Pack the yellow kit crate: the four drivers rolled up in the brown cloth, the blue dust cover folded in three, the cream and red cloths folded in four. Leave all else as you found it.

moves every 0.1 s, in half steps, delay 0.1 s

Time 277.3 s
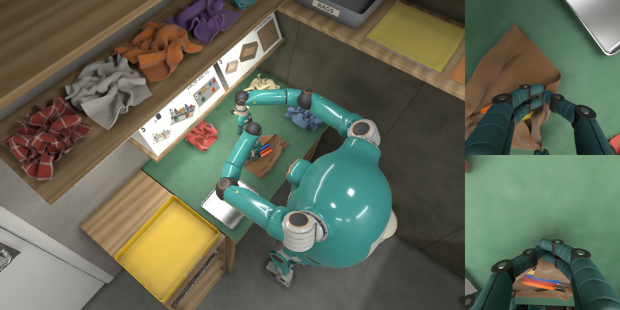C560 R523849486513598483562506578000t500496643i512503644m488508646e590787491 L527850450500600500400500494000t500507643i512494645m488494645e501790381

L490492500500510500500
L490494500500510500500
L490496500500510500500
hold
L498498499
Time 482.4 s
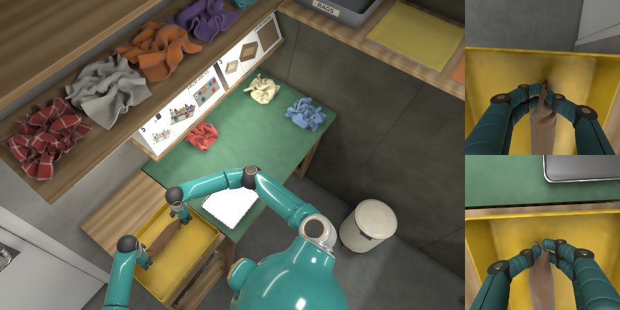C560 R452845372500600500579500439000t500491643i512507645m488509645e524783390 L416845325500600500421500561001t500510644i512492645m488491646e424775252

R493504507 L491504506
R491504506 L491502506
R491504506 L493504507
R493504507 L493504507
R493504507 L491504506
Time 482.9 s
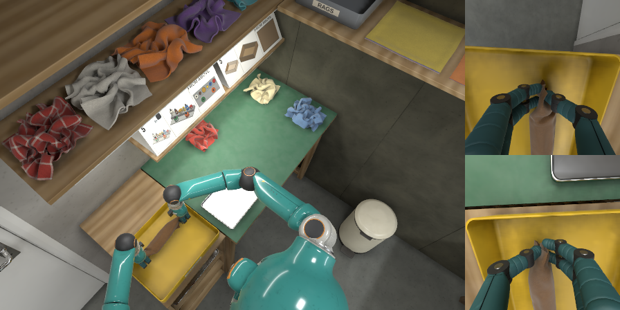C560 R450846374500600500579500439000t500491643i512507645m488509645e523783389 L413846326500600500421500561001t500510644i512492645m488491646e425776254

R491504506 L491504506
R491504506 L491504506
R493504507 L493504507
R493504507 L493506507
R491504506 L493506507
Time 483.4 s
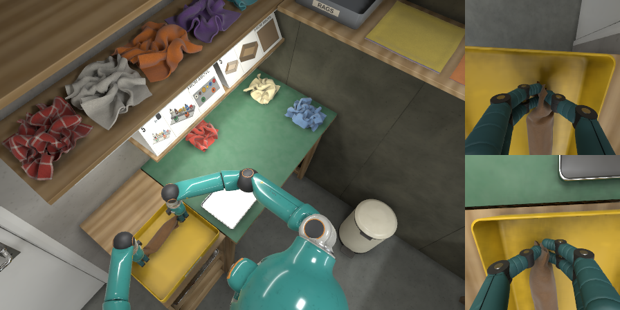C560 R448847376500600500579500439000t500491643i512507645m488509645e521783387 L411847328500600500421500561001t500510644i512492645m488491646e426776256

R491504506 L491504506
R493506507 L491504506
R493506507 L493504507
R495504504 L496504505
hold
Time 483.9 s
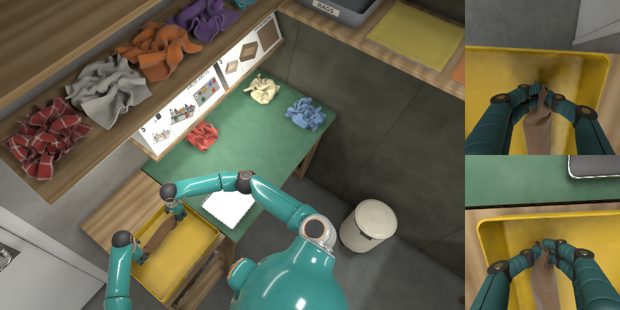C560 R445849377500600500579500439000t500491643i512507645m488509645e519783385 L409849330500600500421500561001t500510644i512492645m488491646e426777259

hold
hold
hold
L498500499
hold
hold
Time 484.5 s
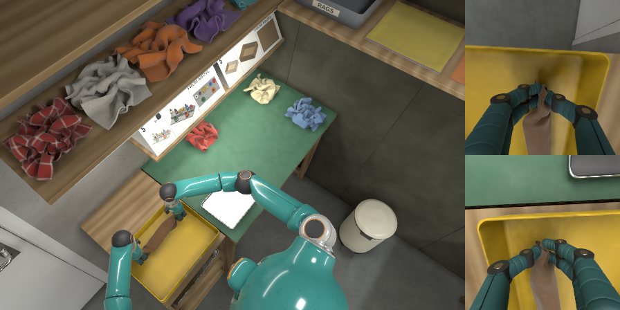C560 R445849377500600500579500439000t500491643i512507645m488509645e519783385 L409849330500600500421500561001t500510644i512492645m488491646e427777259

hold
hold
hold
hold
hold
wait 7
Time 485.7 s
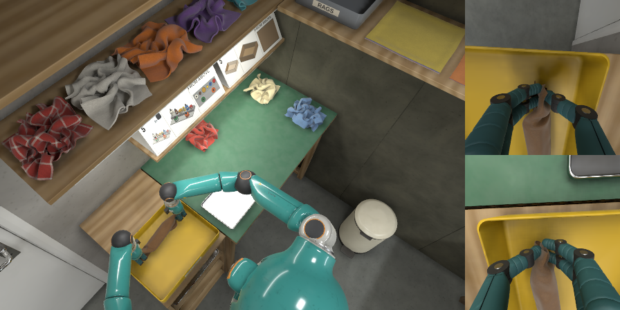C560 R445849377500600500579500439000t500491643i512507645m488509645e519783385 L409849330500600500421500561001t500510644i512492645m488491646e427777259

hold
hold
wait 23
R499500502 L497500500
R496500502500502503500 L495500504502500501500
R495500504 L494500505
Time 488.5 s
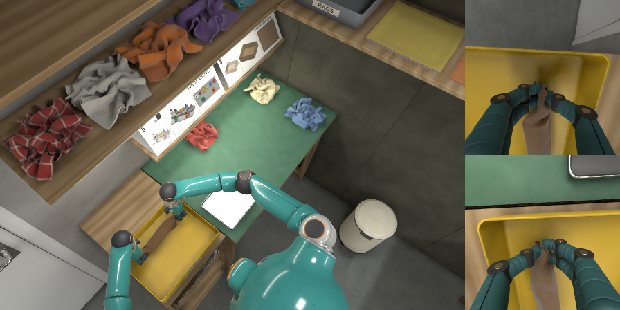C560 R445849377500600500579500439000t500491643i512507645m488509645e519783385 L409849330500600500421500561001t500510644i512492645m488491646e427777259

R495502504503500502500 L492502504502500504500
R493502503503500502500 L491502506502500504500
R493504503502500504500 L491504506502500504500
R495504504504500505500 L493504507504500505500
R496506505505500506500 L494506505505500506500
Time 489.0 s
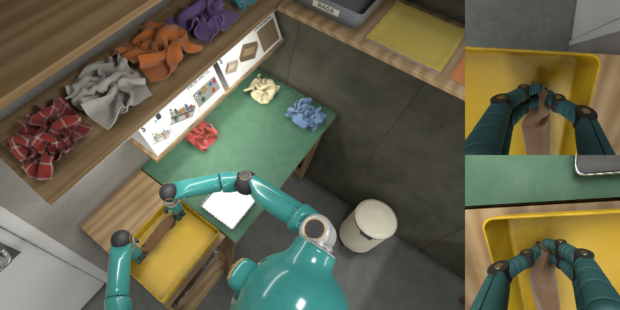C560 R444849378497600502579503439000t500491643i512507645m488509645e519783385 L407849331497600502421497561001t500510644i512492645m488491646e427777260

R498508503505500506500 L496508502505500506500
R499510502505500506500 L497512500505500506500
R500510500505500506500 L498512499505500506500
R500510500504500505500 L500510500504500505500
R500508500502500504500 L502508501502500504500
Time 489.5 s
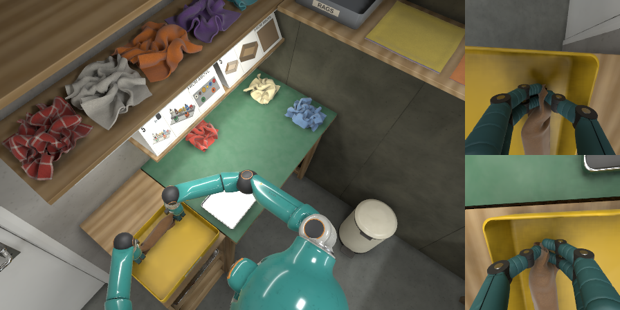C560 R443852379492599507579511439000t500491643i512507645m488509645e521784386 L405852332492599506421489561001t500510644i512492645m488491646e426779257

L500504500
hold
hold
hold
hold
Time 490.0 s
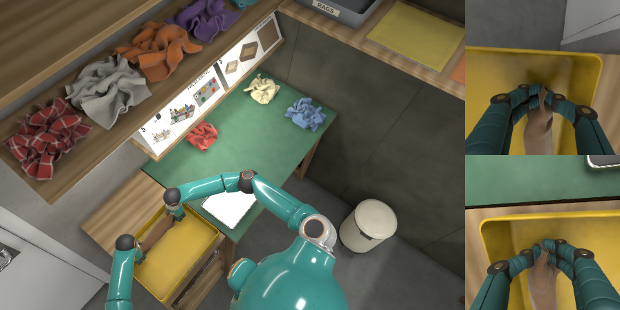C560 R443853379490599507578513439000t500491643i512507645m488509645e522785387 L405853332490599507422487561001t500510644i512492645m488491646e426779257

hold
Lt500481490i500514494m500515493
Rt500510495i500494497m500491496 Lt500488494i500508497m500509496
Rt500498500i500504501m500502500 Lt500501499i500497500m500497499
Rt500490502i500511502m500509501 Lt500510501i500490501m500490501
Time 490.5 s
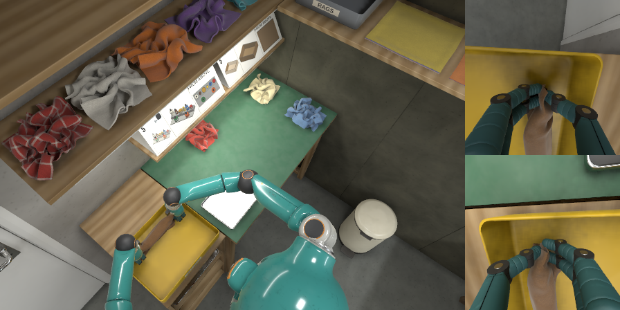C560 R443853379490599507578512439001t500491644i512508645m488509645e522785387 L405853332490599507422488561001t500510644i512491645m488491646e426779257

Rt500488502i500512502m500511501 Lt500511501i500489501m500489501
Rt500489502m500511501 Lt500511502i500490502m500490502
Rt500495501i500504501m500505501 Lt500504501i500496501m500496501
Rt500499500i500501500m500501500 Lm500499500
Rt500501500 Lt500499500
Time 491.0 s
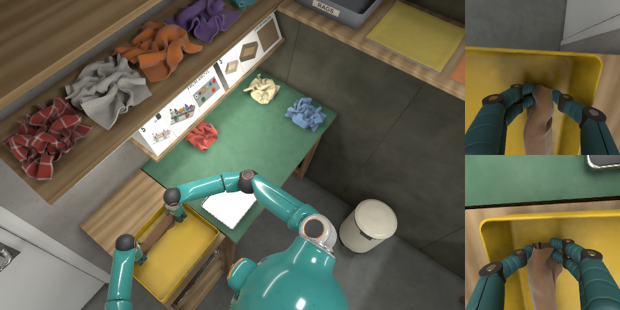C560 R443853379490599508578513439025t500479646i512519647m488521647e522785387 L405853332490599507422488561024t500521646i512480647m488480647e426779257

hold
Rm500499500
hold
hold
R503490502 L500490497
R506478505t500499500i500501500m500501500 L499480494t500501500i500499500m500499500
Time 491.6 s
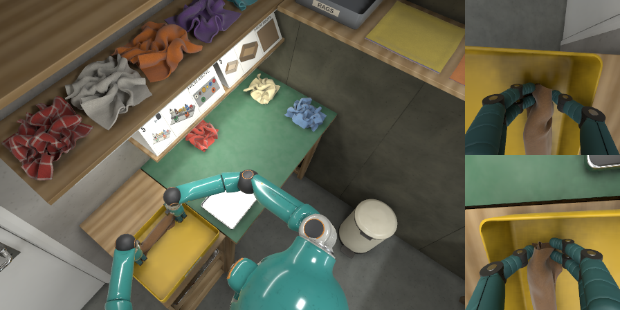C560 R443853379490599508578513439023t500480646i512519647m488519646e522785387 L405853332490599507422488561023t500521646i512481647m488481646e426779257

R508464506 L499464492501500498500
R510458503500500497500t500498500i500502500m500502500 L500456490t500502500i500498500m500498500
R510452500 L500452490498500499500
R510450500497500498500t500498500i500502500m500502500 L503452490497500498500t500502500i500498500m500498500
R511452498495500496500 L507452490496500495500
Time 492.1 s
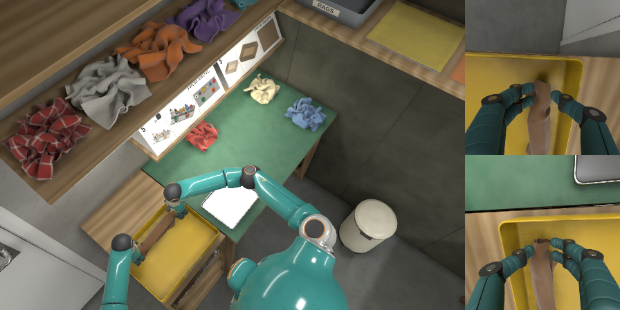C560 R445843380491599507579512439026t500478646i512521647m488521647e523780390 L405843330491599507422488561026t500522646i512479647m488479646e425774253

R515454493496500495500 L511454491496500495500
R520456490496500492500i500501500m500501500 L518456488495500494500m500499500
R523460485494500491500 L525460486493500493500
R526464481493500493500 L529464484493500493500
R526466481495500494500t500499500i500501500 L529466484495500494500t500501500i500499500m500499500
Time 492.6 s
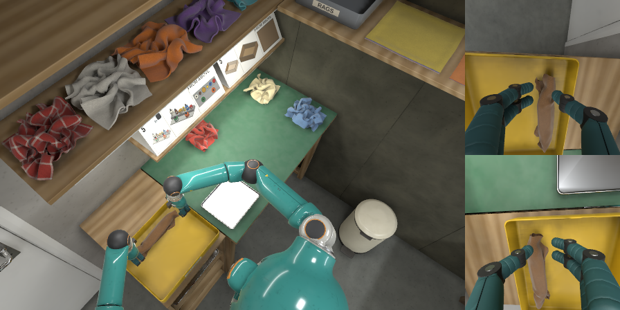C560 R450831377496600503579505439029t500477646i512522647m488522647e525775393 L409831327496600503421495561028t500523646i512478647m488478647e423768251

R522474486496500495500 L525472489496500495500
R518482488498500496500 L519480491498500496500
R509492494
hold
L500500500
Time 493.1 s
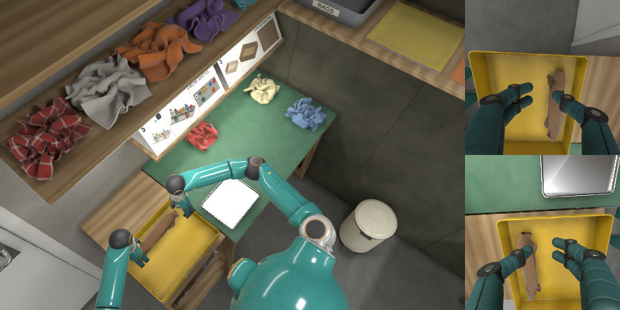C560 R455824374499600500579501439030t500476646i512523647m488523647e527772395 L415824324499600501421499561030t500524646i512477647m488477647e423765249

hold
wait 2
R500500500
B500497500
B500494500
B500490500
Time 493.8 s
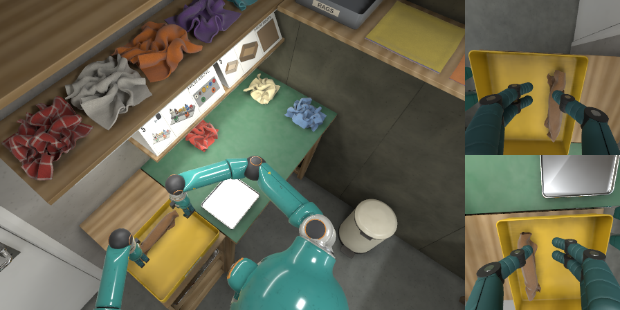C560 R455824374500600500579501439030t500476646i512523647m488523647e527772395 L415824324500600501421499561030t500524646i512477647m488477647e423765250

B500487500
B500483500
B500480500
B500478499
B500475499
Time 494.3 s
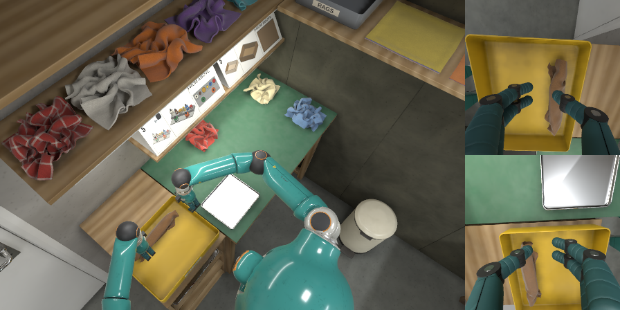C560 R461824381500600500579501439030t500476646i512523647m488523647e531772401 L421824331500600501421499561030t500524646i512477647m488477647e428765256

B500472500
B500470500
B500468500
B500466499
B500465499
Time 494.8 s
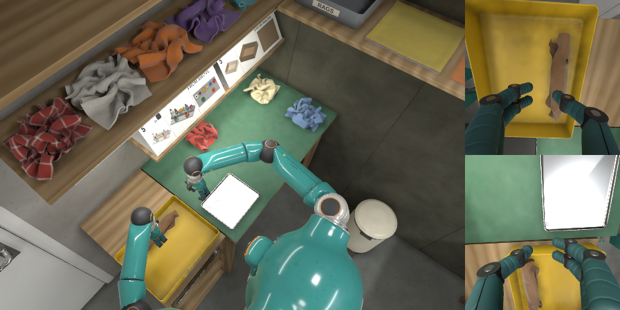C560 R471824394500600500579501439030t500476646i512523647m488523647e541772413 L431824344500600501421499561030t500524646i512477647m488477647e437765268

B500464500
B500462500
B500461500
B500461499
B500461499
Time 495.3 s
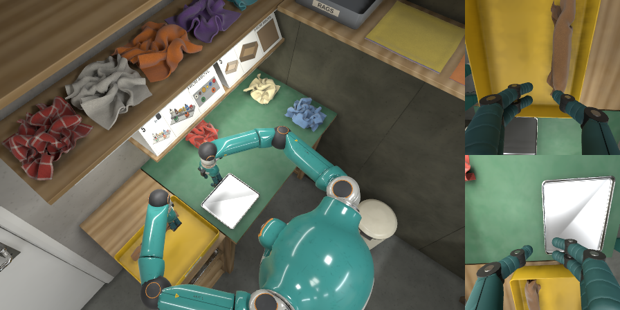C560 R484824411500600500579501438030t500476646i512523647m488523647e554772429 L443824361500600500421499561030t500524646i512477647m488477647e450765285

B500462499
B500462500
B500463500
B500463500
B500465499
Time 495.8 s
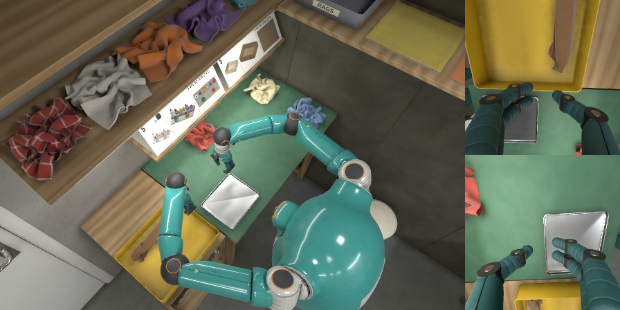C560 R496824427500600500579501438030t500476646i512523647m488523647e567772446 L456824378500600500421499562030t500524646i512477647m488477647e462765302

B500467499
B500469500
B500470500
B500473500
B500475500
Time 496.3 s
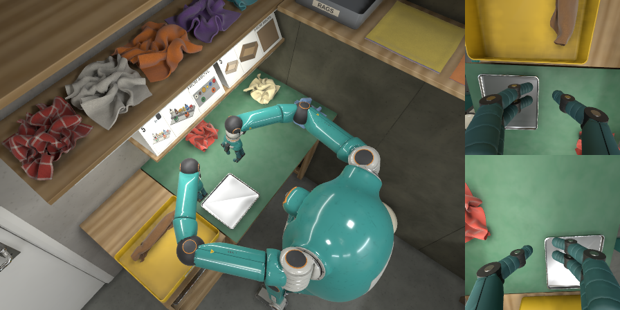C560 R507824441500600500579501438030t500476646i512523647m488523647e578772460 L467824392500600500421499562030t500524646i512477647m488477647e473765316

B500478500
B500481499
B500485499
B500488500
B500491500
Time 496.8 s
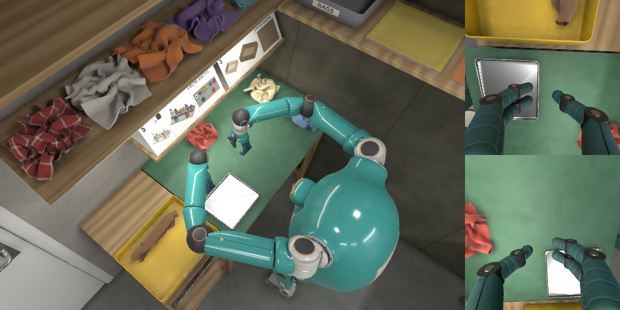C560 R514824450499600500578501438030t500476646i512523647m488523647e585772469 L474824400500600500421499562030t500524646i512477647m488477647e480765325

B500494500
hold
hold
hold
R510498507500494500500 L506500505
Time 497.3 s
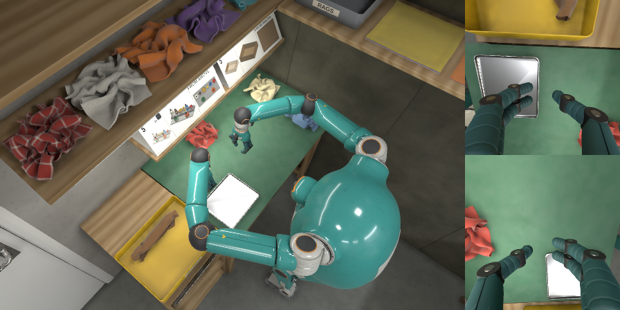C560 R515824451500600500578501438030t500476646i512523647m488523647e587772471 L475824402500600500421499562030t500524646i512477647m488477647e482765327

R524498518501486498500 L518498513500502500500
R539498528502478497500 L529496521
R547496534502474497500 L535496523500502500500
R549494538502472497500 L537498524500502500500
R549494538501470496500 L537498524500504500500
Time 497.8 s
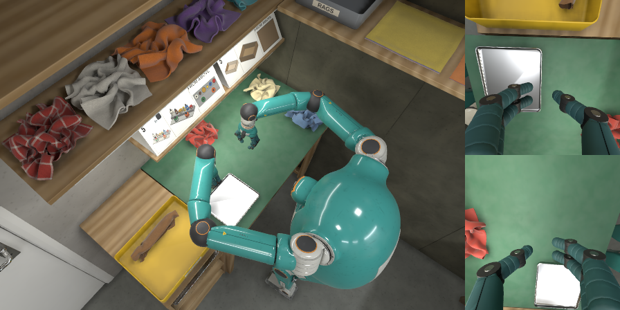C560 R524824458501600502588500453030t500476646i512523647m488523647e593771476 L481824406500600501422499563030t500524646i512477647m488477647e482765331

R552496537501470496500 L536496526
R552494537502470497500 L537496527498502499500
R552494537502470497500 L539496525498504499500
R550496536502470494500 L537498524500504500500
R550496536502470494500 L536498526
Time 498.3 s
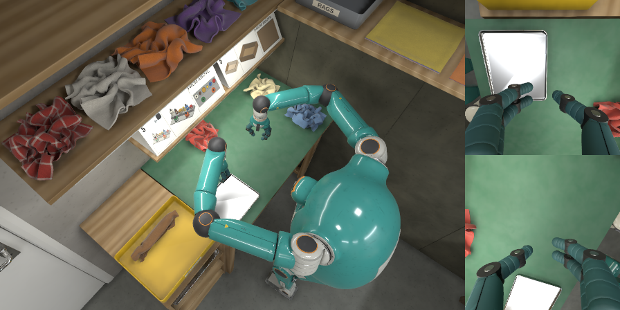C560 R538822468504600504598497480030t500476646i512523647m488523647e607769483 L491823413500600500424500566030t500524646i512477647m488477647e485765338

R550494536502470497500 L536496526500502500500
R550494536502472497500 L537496527500504500500
R550494536502472497500 L537496524
R541496529501476496500 L530498519500502500500
R528498520500484497500 L521498515
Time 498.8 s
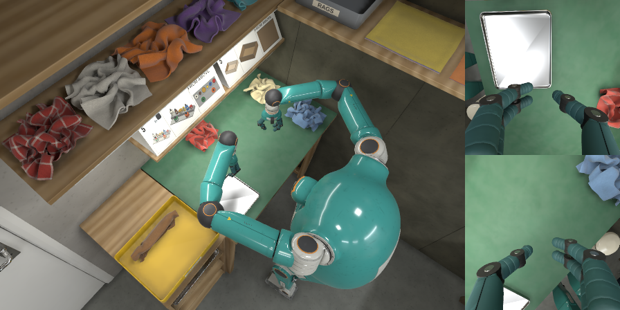C560 R552821477506600508600494507030t500476646i512523647m488523647e620766486 L501822420500600500426500567030t500524646i512477647m488477647e488765346

R515500511501492498500 L510500507
hold
hold
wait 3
L500500503
hold
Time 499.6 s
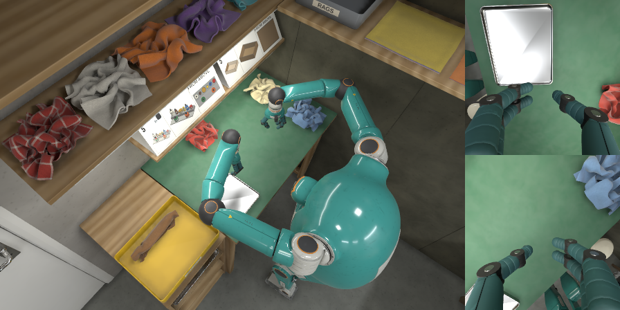C560 R555821479506599509599493512030t500476646i512523647m488523647e624765487 L503822421500600500426500568030t500524646i512477647m488477647e489765348

hold
hold
R510500507500494497500 L508498506
R521500515501486496500 L516498512500502500500
R533502526502478494500 L525498520500504500500
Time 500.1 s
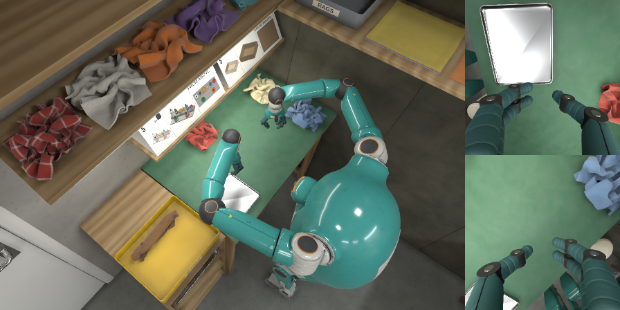C560 R555820480507599509599492514030t500476646i512523647m488523647e625765487 L504822422500600500426500568030t500524646i512477647m488477647e489765349

R541502532503474492500 L531498525
R545502533501472491500 L535498527500504500500
R545502533501472491500 L533500526
R545502533503470490500 L533498526500504500500
R545502533503470490500 L535498527
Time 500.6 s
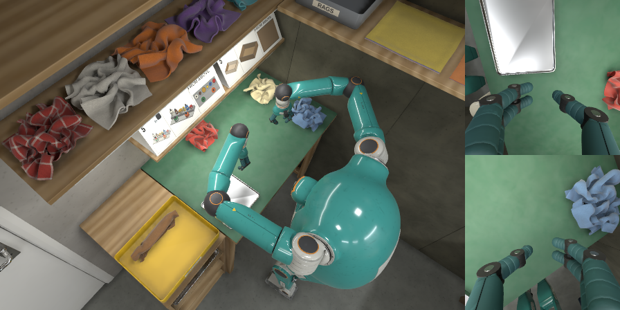C560 R566821488512599512592485537030t500476646i512523647m488523647e634762488 L512821429500600500429500570030t500524646i512477647m488477647e493764357

R545502533503472490500 L535498527501504498500
R545502533501472491500 L533498526
R544502532501472491500 L535498527500502500500
R545502533504472491500 L535498527500504500500
R544502534504470491500 L535500527500504500500
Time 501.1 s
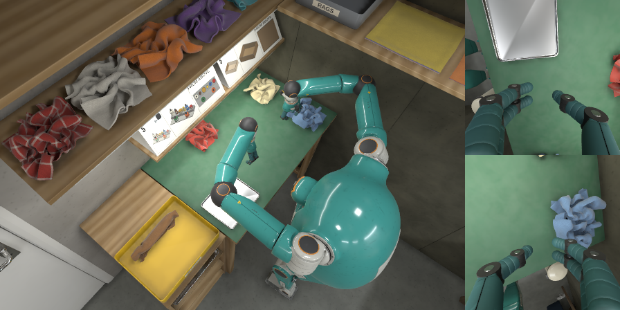C560 R579821497516597518577476560030t500476646i512523647m488523647e643759487 L521821436500600500431500572030t500524646i512477647m488477647e499764365

R543502533501472491500 L533498526500504500500
R536502526500478493500 L526498521
R526502519502484494500 L518500516
R513500509
L502500501
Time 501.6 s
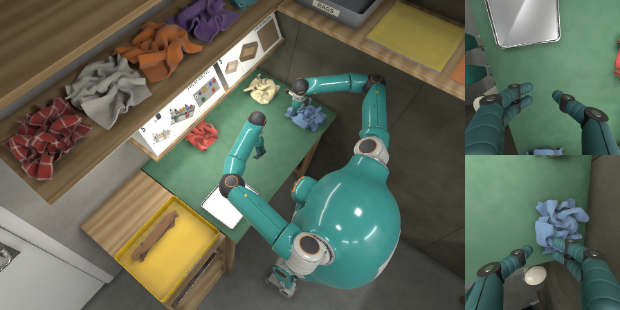C560 R589822505519595524559470575030t500476646i512523647m488523647e652756486 L529820442500600500433500574030t500524646i512477647m488477647e505764372

R500500500500498500500
hold
hold
R496502502500508503500
R491506506502516504500
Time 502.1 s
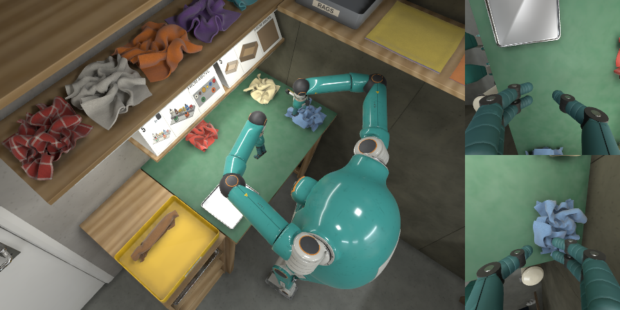C560 R590822505519595525558469576030t500476646i512523647m488523647e652756486 L529820442500600500433500574030t500524646i512477647m488477647e506764372

R487510511504524505500
R485514514504530508500m500501500
R485514514506534509500
R485514514506534509500
R485514514506532509500
